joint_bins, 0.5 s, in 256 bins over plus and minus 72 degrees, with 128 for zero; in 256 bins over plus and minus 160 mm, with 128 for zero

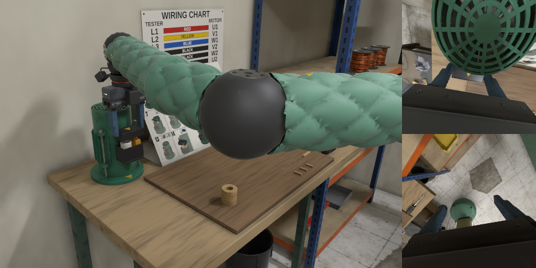R joints 86 53 -61 112 -82 115 -120, 686 -276 1133, 0 0 -100, 0 -100 0, 110. L joints 56 95 -54 85 93 -92 19, 558 908 969, 0 0 -100, 48 -88 0, 70. Torso joints 581. Base. Camera -301 958 1296, 89 -27 -38, -29 -96 0

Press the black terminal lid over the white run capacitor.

128 128 128 128 128 128 128 255 128 128 128 128 128 129 128 139 128 128 128 128
